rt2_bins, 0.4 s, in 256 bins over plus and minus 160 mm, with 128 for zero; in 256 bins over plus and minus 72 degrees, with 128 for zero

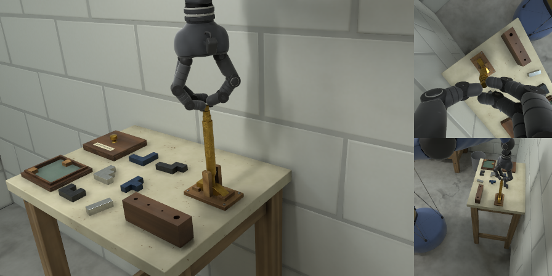R 866 -45 220, 0 0 -100, -72 69 0, 0, tips 0 -12 159, 15 14 161, -15 1 155. Camera 188 -531 509, 74 54 -40, 56 -83 -7

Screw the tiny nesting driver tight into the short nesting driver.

0 130 124 127 128 128 52 255 128 128 128 128 128 128 128 128 128
